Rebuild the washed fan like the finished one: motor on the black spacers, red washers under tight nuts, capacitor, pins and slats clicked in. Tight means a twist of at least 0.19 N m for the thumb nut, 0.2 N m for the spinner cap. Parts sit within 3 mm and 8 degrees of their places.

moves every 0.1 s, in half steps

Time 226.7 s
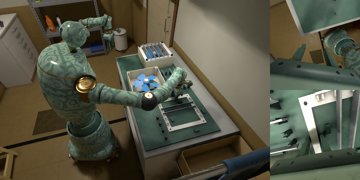C547 R558704420501600501522500402035e508645368 L442668533501600500475500403060e383635569

hold
R500498498500500500465
hold
R500498500
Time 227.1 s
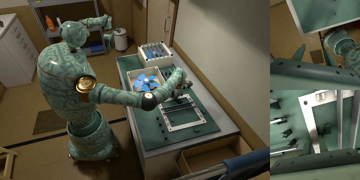C547 R558704420501600501522500402023e508645368 L442668533501600500475500403060e383635569

hold
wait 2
R498482500
R500460500
R500430498
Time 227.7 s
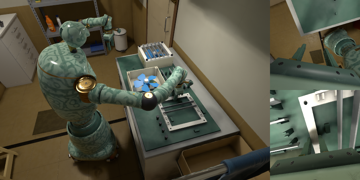C547 R558701420501600501522501402023e508643368 L442668533501600500475500403060e383635569

R498406500498498500500
R487398504498480500500
R471402509498460498500
R448418515500450500500
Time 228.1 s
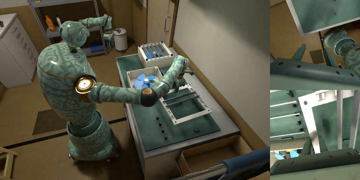C547 R555681421501600501536500407023e507635367 L442668533501600500475500403060e383635569

R427434523500448500500e491462481
R412452530498446500500e491470483
R402464531498446500500
R400476532498446502500
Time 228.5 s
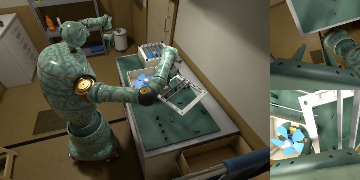C547 R538671427501600501568500427023e505629364 L442668533501600500475500403060e383635569

R398484532498446502500
R396492534498446502500
R396498534500448500500
R396504534500446500500
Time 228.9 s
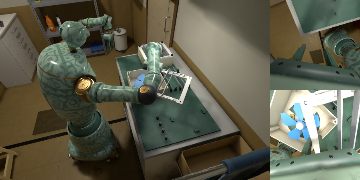C547 R520669434501600501589500454023e505628364 L442668533501600500475500403060e383635569

R396508532500446502500
R396512532498446502500
R400518532498448500500
R406526531500450500500
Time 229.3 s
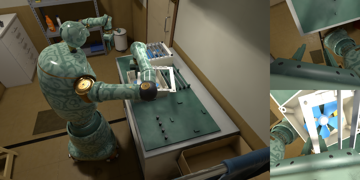C547 R497671441501600500600499496023e507628371 L442668533501600500475500403060e383635569

R417532527500454502500
R446534517500468502500e508532537
R475530508502484500500
R492518501502494500500
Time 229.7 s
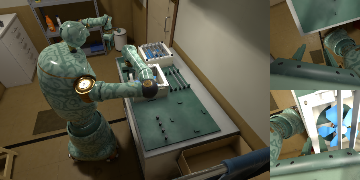C547 R485678446500600500598500520023e509633378 L442668533501600500475500403060e383635569

hold
hold
hold
R500504500
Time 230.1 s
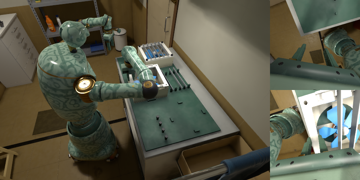C547 R485679446500600500598500521023e509634378 L442668533501600500475500403060e383635569

R500510498
R500512498
R500512498
R498510500
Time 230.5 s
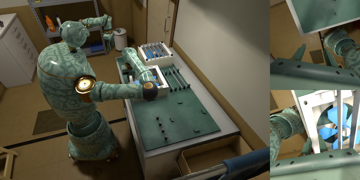C547 R485682445500600500598500521023e509636378 L442668533501600500475500403060e383635569

R500506500
R500502500
hold
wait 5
R500502500500500500511
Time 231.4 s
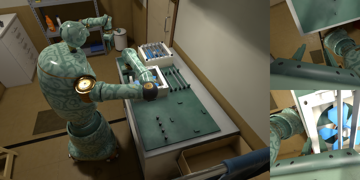C547 R485683446500600500598500521023e509637378 L442668533501600500475500403060e383635569

hold
hold
R498498498
R498488498500502500500
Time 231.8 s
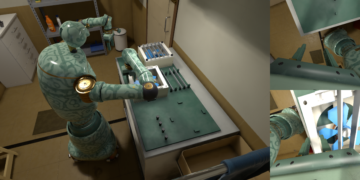C547 R485683446500600500598500521034e509637378 L442668533501600500475500403060e383635569

R500472498500504500500
R509458484500512500500
R525450459500524500500
R545454429500538500500
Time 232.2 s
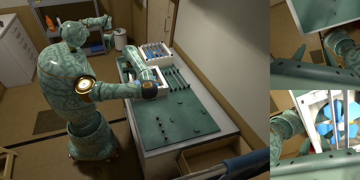C547 R487676442500600500599500511034e508631373 L442668533501600500475500403060e383635569

R561466404500548500500
R570482388500552500500
R575496381498552498500
R574508379498554498497
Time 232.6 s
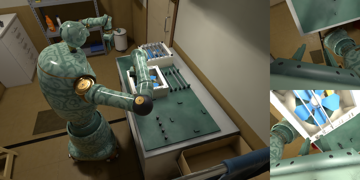C547 R501671420500600501597500476034e499630349 L442668533501600500475500403060e383635569

R575518381498554500500
R575528381498554500500
R573538384498554500500
R567550393498552498500
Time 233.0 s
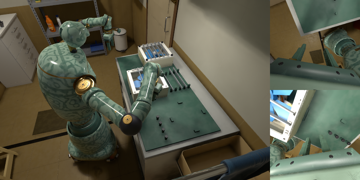C547 R516677395499600502580502440031e486636331 L442668533501600500475500403060e383635569

R557562409498548498500
R541564434498538498500
R522556464500524498500
R508538486500512498500
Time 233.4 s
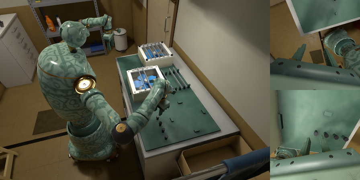C547 R525689381500600501561501421031e480640325 L442668533501600500475500403060e383635569

hold
hold
hold
hold
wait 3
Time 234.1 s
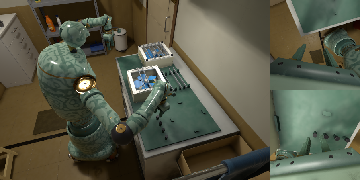C547 R525691381500600501559501420031e480640325 L442668533501600500475500403060e383635569

R500514500
R500530500
R498538500
R498536500
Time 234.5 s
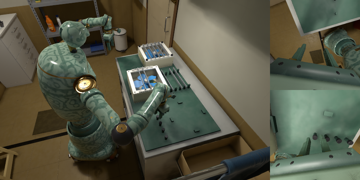C547 R525696381500600501559501420031e480641325 L442668533501600500475500403060e383635569

R498522500500502500500
hold
R500500500500500500500
R500498498500500500469
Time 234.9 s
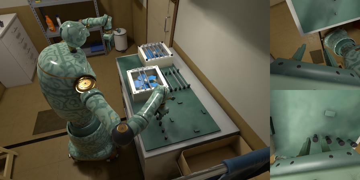C547 R525699381500600501559501419031e480641325 L442668533501600500475500403060e383635569

hold
hold
hold
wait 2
R498484500
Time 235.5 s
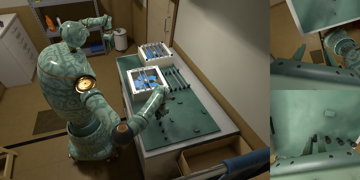C547 R525699381500600501559501419017e480641325 L442668533501600500475500403060e383635569

R500466500
R500442500
R498428502
R488430512498496500500
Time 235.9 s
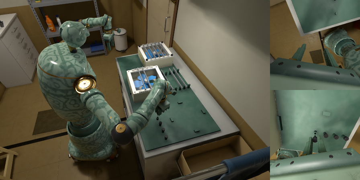C547 R525686381500600501559501419017e480640325 L442668533501600500475500403060e383635569

R474442527498494500500
R454446551500490500500
R435448570500486502500
R421452581500486502500
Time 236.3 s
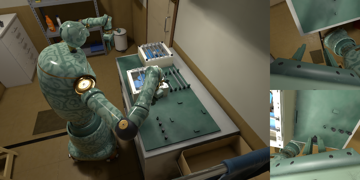C547 R515675393500600500565500424017e484638328 L442668533501600500475500403060e383635569

R415456586500486502500
R414464590500484502500e546460553
R416472588500484502500e548460565
R426486576500488502500e541468562
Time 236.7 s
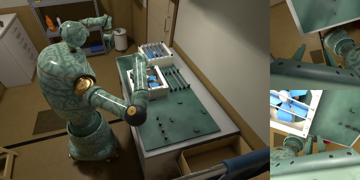C547 R497668411500600500573499432017e493630340 L442668533501600500475500403060e383635569

R441500559502490502500
R466512536502494502500
R482520515
R495516505
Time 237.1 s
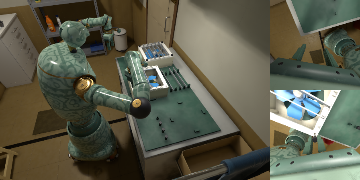C547 R491671418500600500575500434017e498628347 L442668533501600500475500403060e383635569

hold
hold
hold
R498508500
R498516500
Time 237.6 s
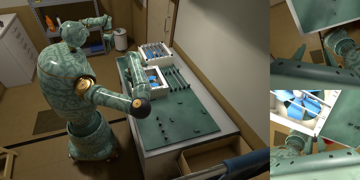C547 R491672418500600500575500434017e498629347 L442668533501600500475500403060e383635569

R498518500
R500514500
R498512500
R498512500
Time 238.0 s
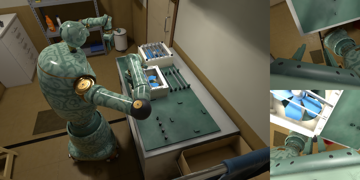C547 R491675418500600500575500434017e499631347 L442668533501600500475500403060e383635569

R500510498
R502508498
R502508498
R498508500
